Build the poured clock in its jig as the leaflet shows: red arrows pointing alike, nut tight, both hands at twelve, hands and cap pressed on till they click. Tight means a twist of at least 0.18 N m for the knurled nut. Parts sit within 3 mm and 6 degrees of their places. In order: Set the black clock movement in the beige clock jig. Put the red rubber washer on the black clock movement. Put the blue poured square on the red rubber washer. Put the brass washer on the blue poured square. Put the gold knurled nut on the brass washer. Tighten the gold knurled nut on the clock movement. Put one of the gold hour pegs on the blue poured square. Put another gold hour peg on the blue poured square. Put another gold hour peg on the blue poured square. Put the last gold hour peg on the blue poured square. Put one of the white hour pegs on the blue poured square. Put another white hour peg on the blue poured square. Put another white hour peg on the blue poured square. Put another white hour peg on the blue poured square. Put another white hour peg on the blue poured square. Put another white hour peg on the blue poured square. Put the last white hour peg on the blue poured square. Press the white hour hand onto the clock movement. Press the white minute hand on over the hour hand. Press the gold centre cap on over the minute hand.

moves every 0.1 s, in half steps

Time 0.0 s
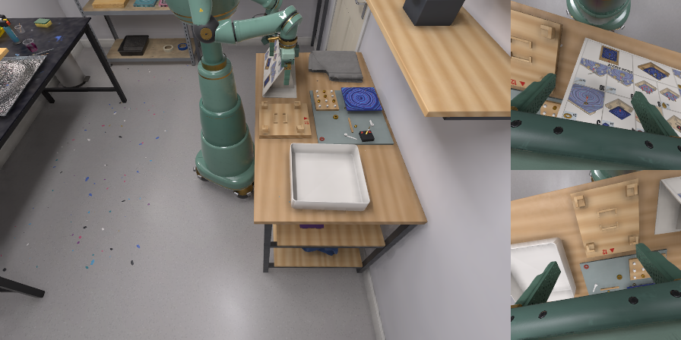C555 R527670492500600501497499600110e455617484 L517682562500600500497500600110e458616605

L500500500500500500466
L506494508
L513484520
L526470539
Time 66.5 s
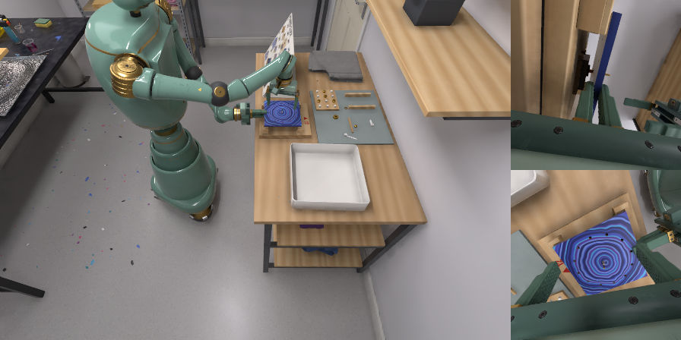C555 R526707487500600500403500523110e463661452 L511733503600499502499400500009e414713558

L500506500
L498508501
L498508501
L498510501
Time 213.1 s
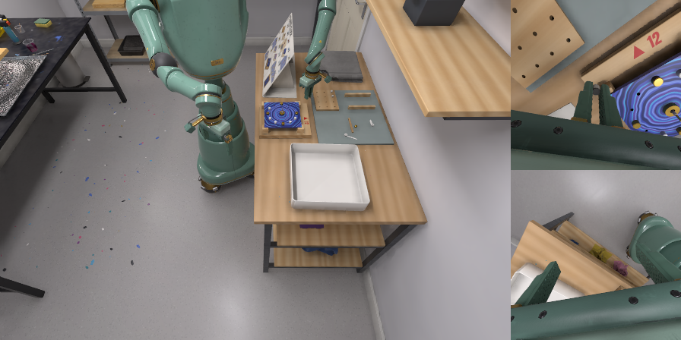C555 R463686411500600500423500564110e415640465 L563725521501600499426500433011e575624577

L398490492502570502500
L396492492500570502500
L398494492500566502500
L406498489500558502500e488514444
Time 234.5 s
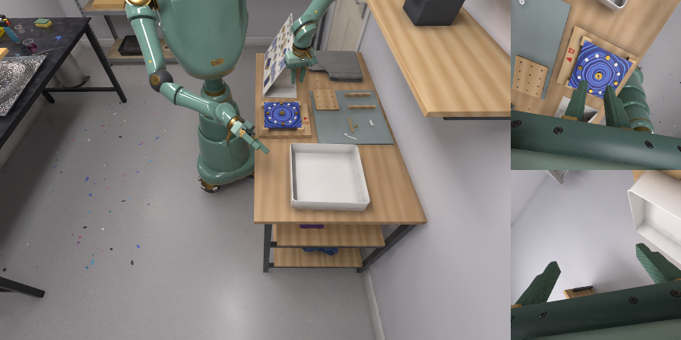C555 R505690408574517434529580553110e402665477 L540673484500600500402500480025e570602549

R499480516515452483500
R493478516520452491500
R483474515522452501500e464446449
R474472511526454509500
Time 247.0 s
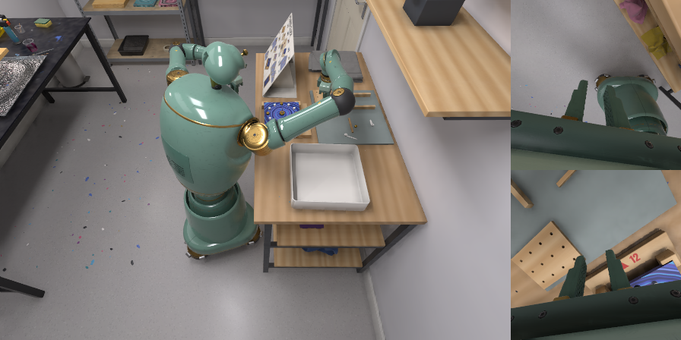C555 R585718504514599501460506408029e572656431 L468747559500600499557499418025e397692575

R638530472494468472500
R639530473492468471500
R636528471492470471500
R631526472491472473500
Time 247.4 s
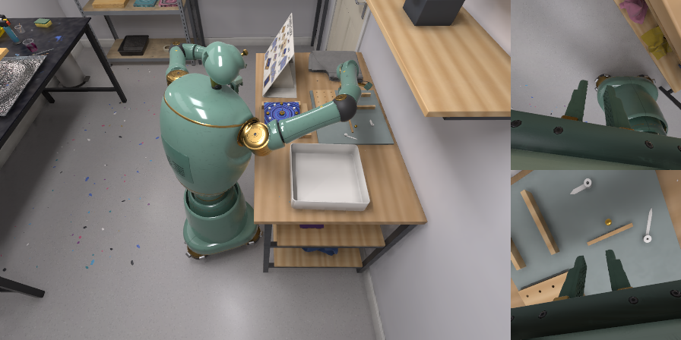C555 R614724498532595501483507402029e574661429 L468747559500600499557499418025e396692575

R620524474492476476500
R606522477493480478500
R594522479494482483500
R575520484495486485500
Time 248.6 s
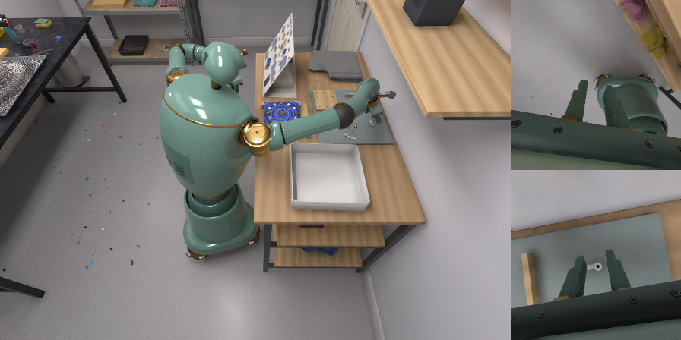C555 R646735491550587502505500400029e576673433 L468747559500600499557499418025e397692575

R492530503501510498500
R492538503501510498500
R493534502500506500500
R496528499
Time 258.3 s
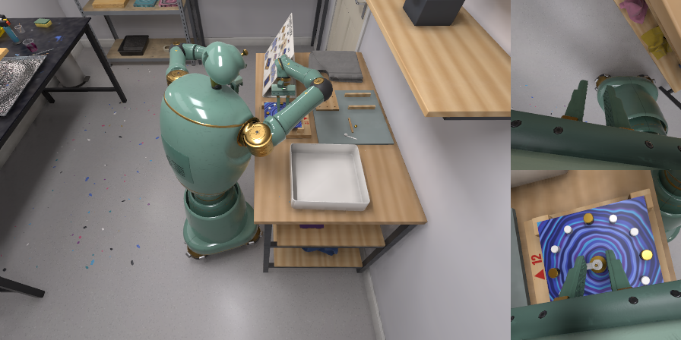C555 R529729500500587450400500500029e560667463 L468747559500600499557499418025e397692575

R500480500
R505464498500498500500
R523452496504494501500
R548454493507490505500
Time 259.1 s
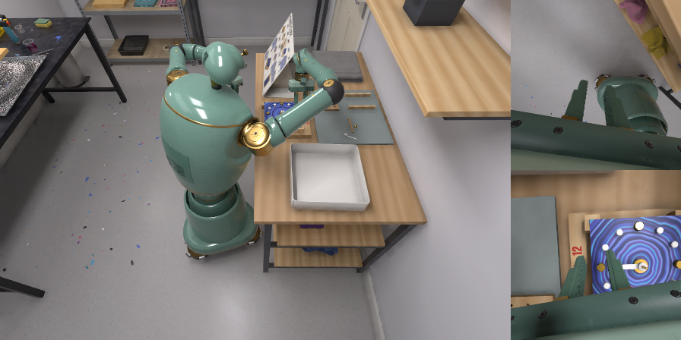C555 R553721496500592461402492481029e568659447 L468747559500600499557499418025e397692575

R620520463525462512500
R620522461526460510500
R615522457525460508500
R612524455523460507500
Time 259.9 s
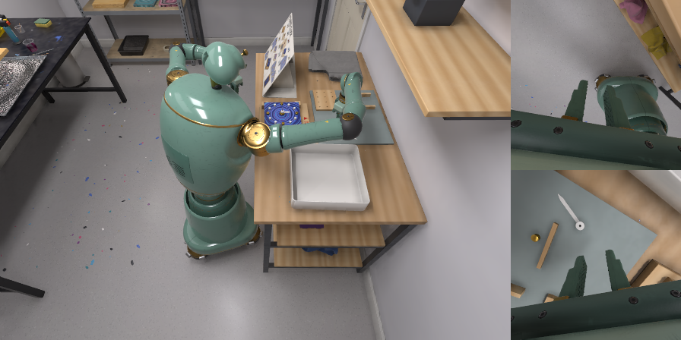C555 R598730480500600494427496432029e577669414 L468747559500600499557499418025e396692575

R558524473509484499500
R542524480507488498500
R527522487505494498500
R511520494503496499500
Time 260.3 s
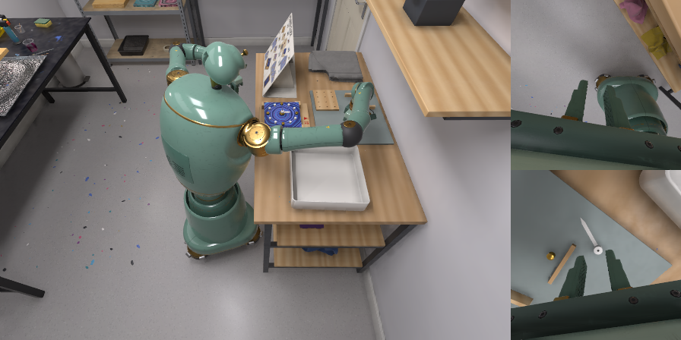C555 R608736475500600499434500425029e578673410 L468747559500600499557499418025e397692575

R503512497
hold
hold
R497500501
R493510502500498500500
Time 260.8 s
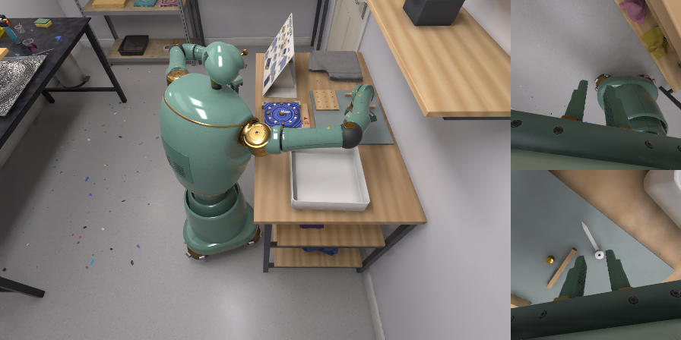C555 R608737475500600500434500425029e578674409 L468747559500600499557499418025e397692575

R489524502500496500500
R491530501500496500500
R494528500500496500500
R496524500
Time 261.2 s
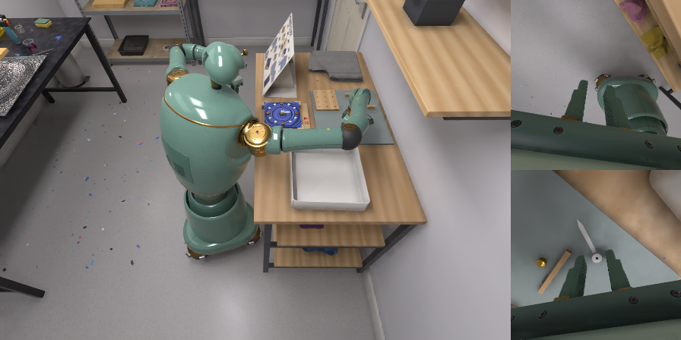C555 R607742475500600500436500423029e578676410 L468747559500600499557499418025e397692575

R498516499
R500508500
hold
hold
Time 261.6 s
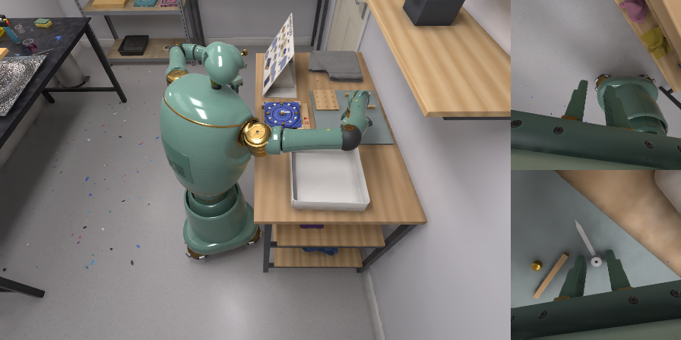C555 R606745475500600500437500423029e578677410 L468747559500600499557499418025e397692575

R500500500500500500471
hold
hold
hold
R498492499
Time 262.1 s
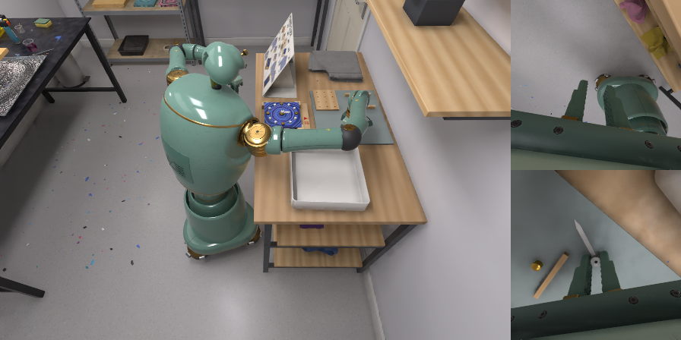C555 R606745476500600499437500423014e578677410 L468747559500600499557499418025e397692575

R496478500
R483464504503498499500
R463454511500494500500
R440450522500490500500
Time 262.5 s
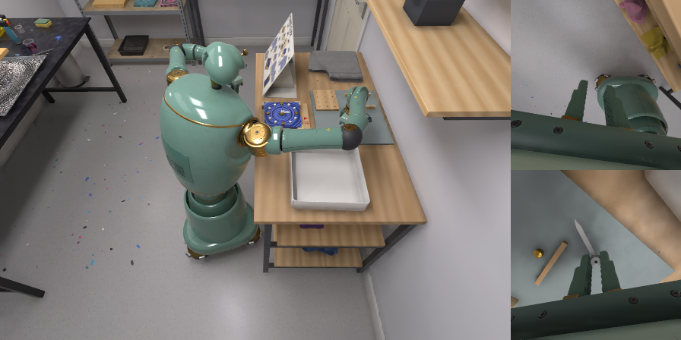C555 R603739477500600500438501422014e578674409 L468747559500600499557499418025e397692575

R419450533500486500500e495468507
R401448539499484502500
R391448543499480502500
R382452544499476502500
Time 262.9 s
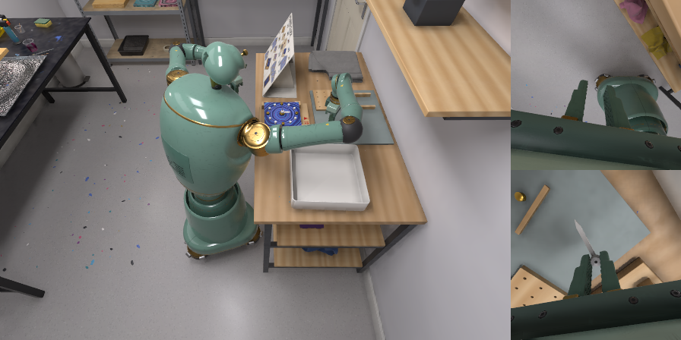C555 R583728484501600500448500415014e577668412 L468747559500600499557499418025e397692575

R375456546499474502500
R374464543499476502500
R379472541501476503500
R385480537501478503500e487478561
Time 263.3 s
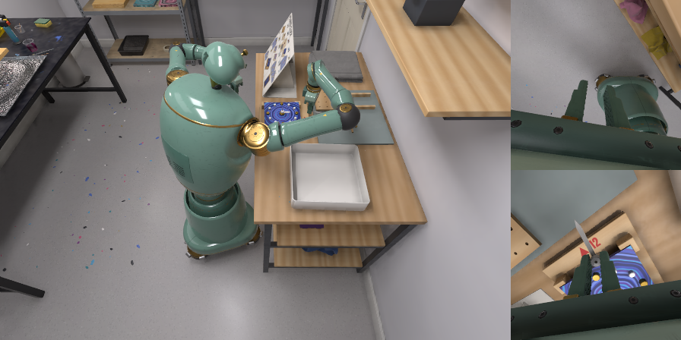C555 R561721492501600500462500408014e575663423 L468747559500600499557499418025e397692575

R393486533501480503500
R405492530499484502500
R418498524499488502500
R430504520502490501500
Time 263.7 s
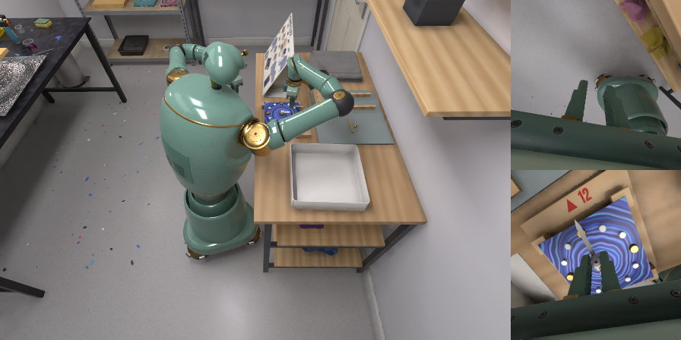C555 R538719500501600499475499403014e572660436 L468747559500600499557500418025e397692575

R445510515502492501500
R462514509
R481520505
R495518502
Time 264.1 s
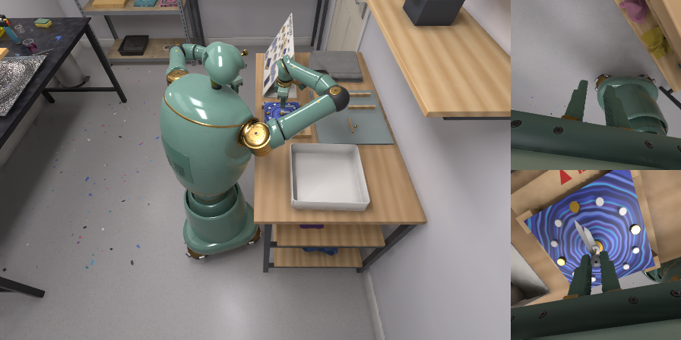C555 R529722502501600500479500402014e570661442 L468747559500600499557499418025e397692575

hold
hold
hold
R501502498
R501506498
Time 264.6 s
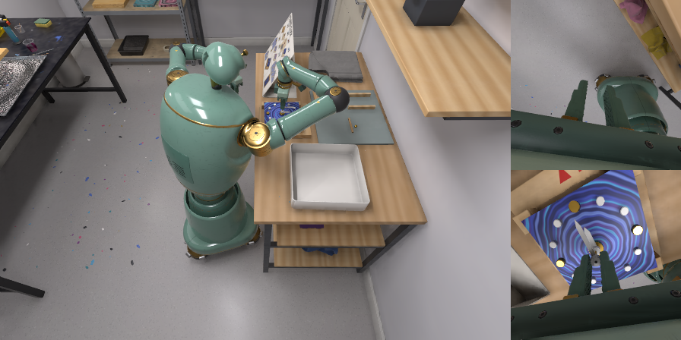C555 R529724502500600500479500402014e570662442 L468747559500600499557499418025e397692575

R500508500
R500508500
R500508500
R499508497
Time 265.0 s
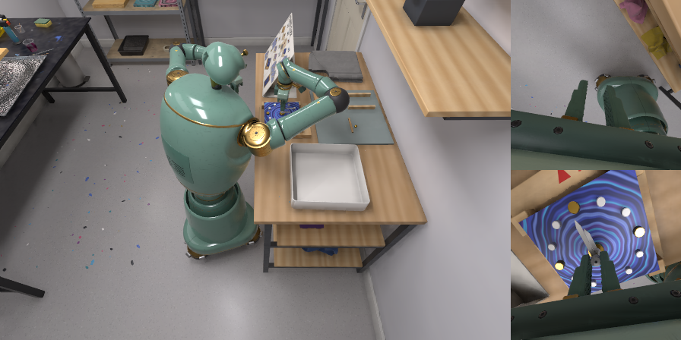C555 R530725502500600500479500402014e571663443 L468747559500600499557499418025e397692575

R498510499
R498510499
R500510500
R501510498
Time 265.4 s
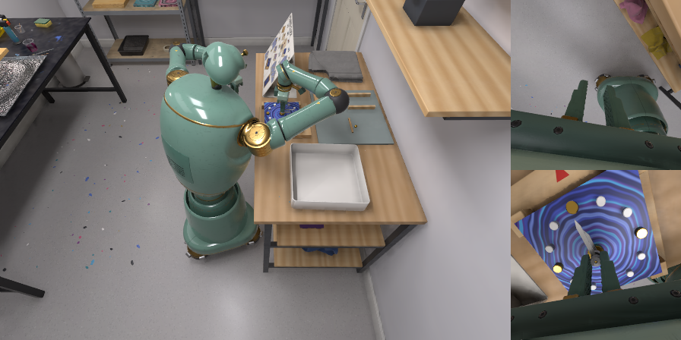C555 R529728502500600500479500402014e571664443 L468747559500600499557499418025e397692575

R501510498
R498510499
hold
R501506498
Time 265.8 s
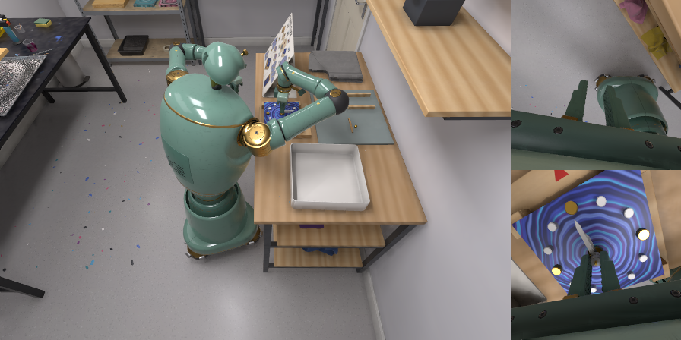C555 R529729502500600500479500402014e571665443 L468747559500600499557499418025e397692575

hold
hold
R501502498
R501500498
R501498498
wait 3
R501500498
hold
hold
R501500498500500500514
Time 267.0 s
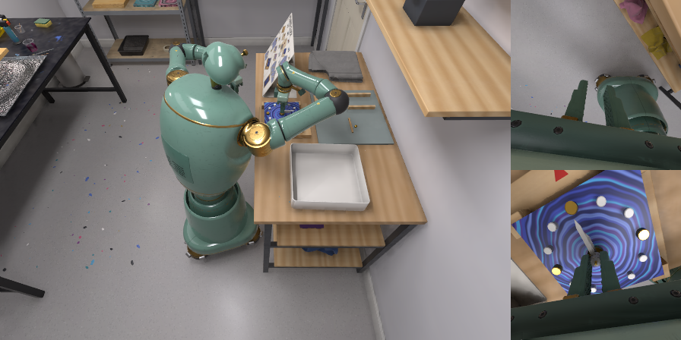C555 R529729502500600500479500402014e571665443 L468747559500600499557499418025e397692575

R501500498500500500512
hold
hold
R498488499
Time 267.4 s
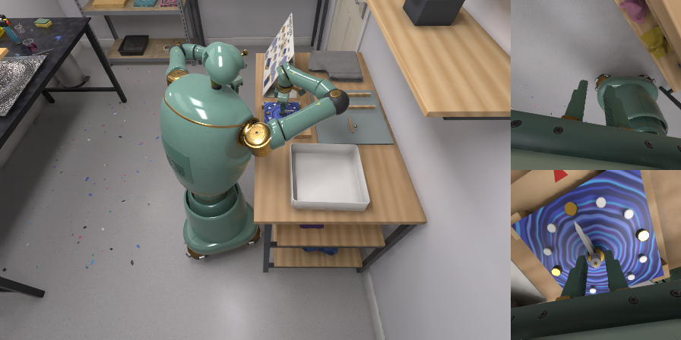C555 R530729502500600500479500402026e571665443 L468747559500600499557499418025e397692575

R498470499
R519458501500498500500
R554460499500496500500
R589474496500494500500
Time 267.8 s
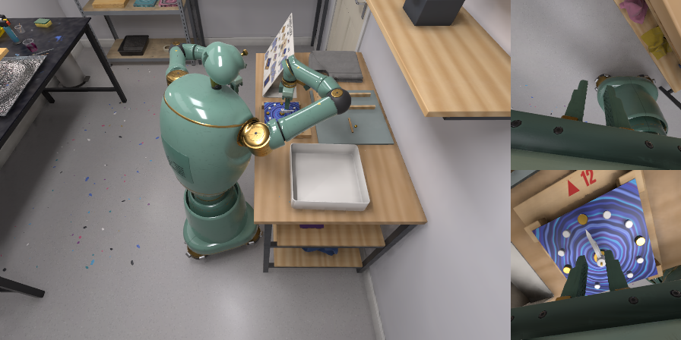C555 R537721502500600500481500402026e571662439 L468747559500600499557499418025e397692575

R615488496500494500500
R629500494500492500500
R635508490499490497500
R636514486499490497500
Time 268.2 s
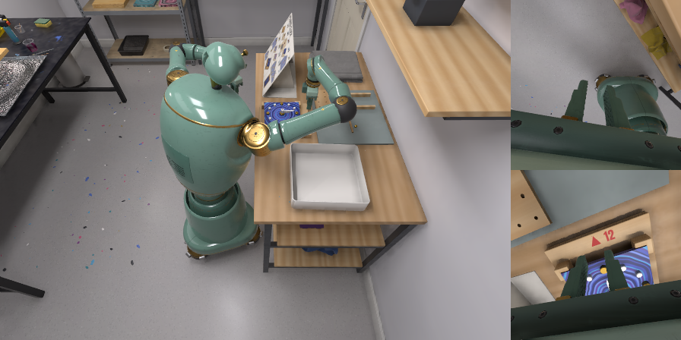C555 R564722501499600500487500401026e574662430 L468747559500600499557499418025e397692575

R636516482501490498500
R632520481501490498500
R633522477499488497500
R626524474499488497500
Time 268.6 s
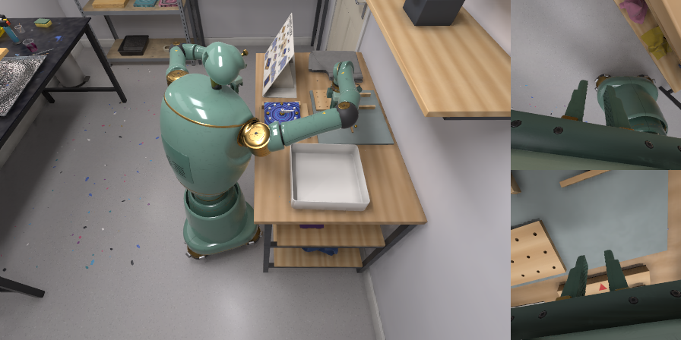C555 R592726497499600500495500400026e576666426 L468747559500600499557499418025e397692575

R622524472501490498500
R609526474501492498500
R595524477499494497500
R578524481499494497500
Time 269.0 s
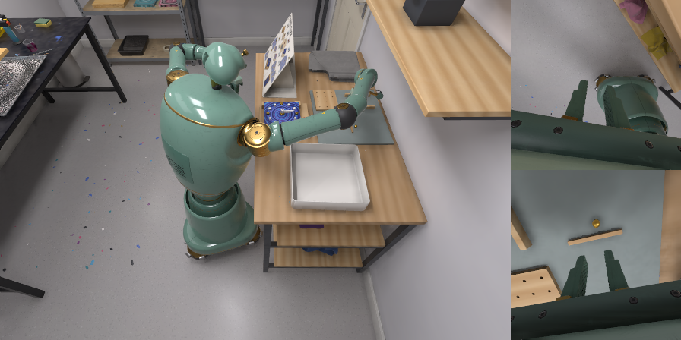C555 R614731492499600500501500400026e576670430 L468747559500600499557499418025e397692575

R562524483
R544526487501496496500
R526526493
R511520498
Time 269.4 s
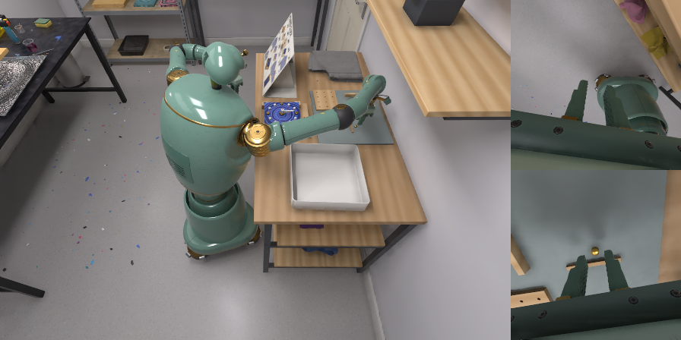C555 R623737489500600500503500400026e576675434 L468747559500600499557499418025e397692575

hold
hold
hold
R496512500
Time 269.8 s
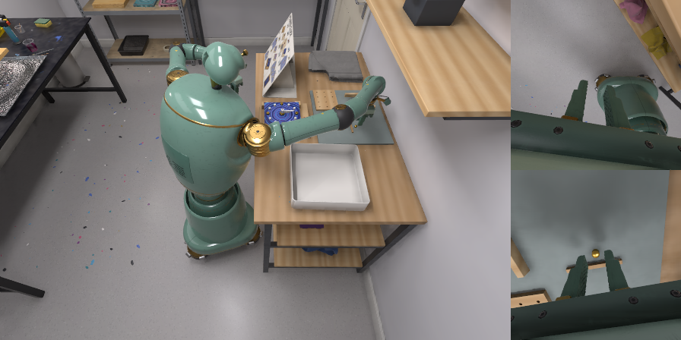C555 R623737490500600501503501400026e576675434 L468747559500600499557499418025e397692575

R493526502
R493532502
R496528500
R496524500
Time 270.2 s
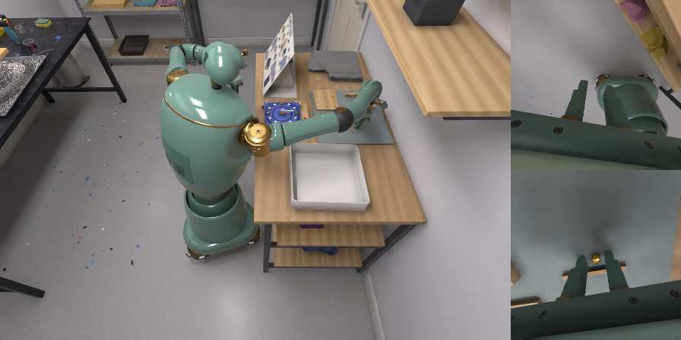C555 R622744490500600500503500400026e577678433 L468747559500600499557499418025e397692575

R498518499
hold
hold
R498502499
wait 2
R498498499
R498496499
hold
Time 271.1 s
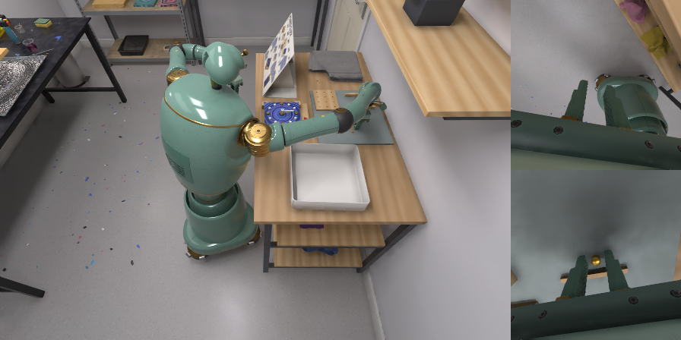C555 R621745490500600500503500400026e577679433 L468747559500600499557499418025e397692575

hold
hold
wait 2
R501498498500500500474
hold
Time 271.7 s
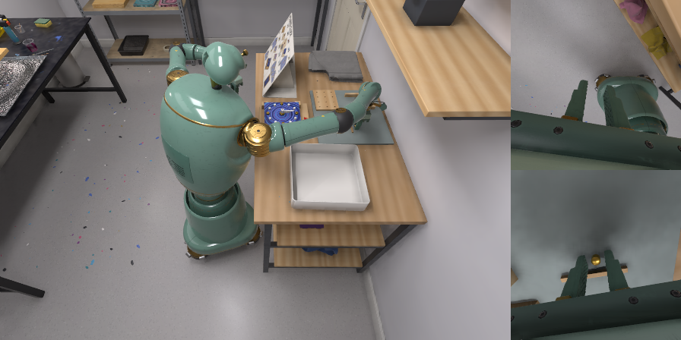C555 R622745490500600500503500400015e577679433 L468747559500600499557499418025e397692575

R500498500
hold
R498494499
R498488499
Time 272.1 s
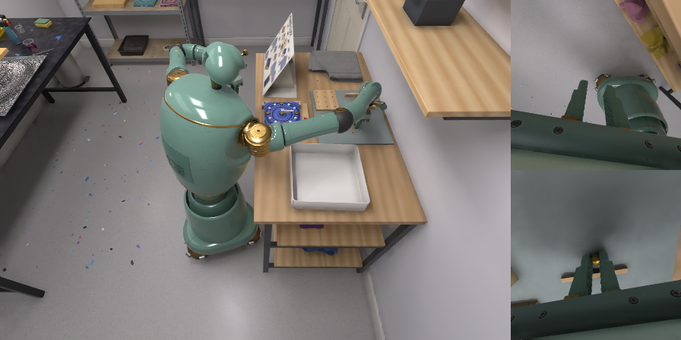C555 R622745490500600500503500400012e577679433 L468747559500600499557499418025e397692575

R498482499
R498476499
R492468499500496500500
R478456500499492502500
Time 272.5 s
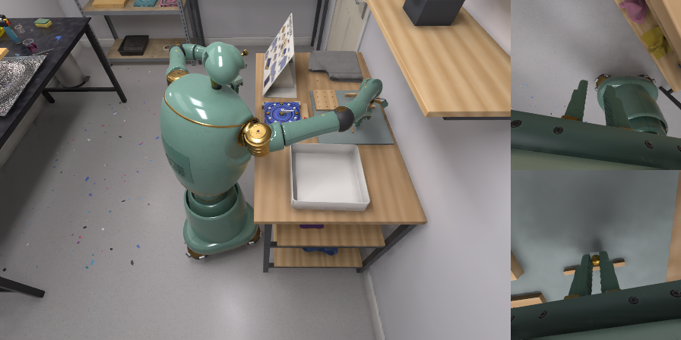C555 R621740490500600500504500400012e577676433 L468747559500600499557499418025e397692575

R453448505500482500500
R424444509498472499500e497450464
R396446513500462500500
R379448518499454502500
